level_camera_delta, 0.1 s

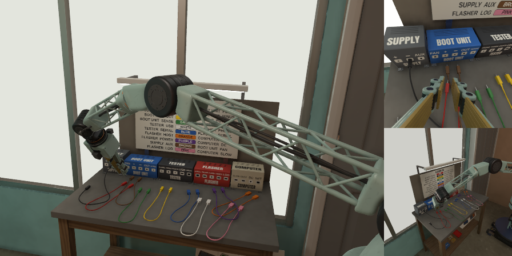R -320 605 1291, 27 82 51, 88 0 -48, 21. Camera 694, 1 28 96, 100 -4 0

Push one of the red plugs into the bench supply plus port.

R502501501500500500500
